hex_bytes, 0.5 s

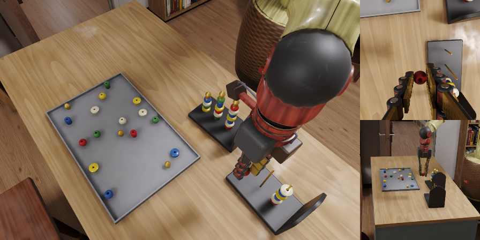R 132 467 194, -1 100 1, 81 0 59, 21. Base. Camera 668, 0 83 55, 100 0 0

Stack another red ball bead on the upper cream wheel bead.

4BCB4C7268167FD7D6DD8800800800
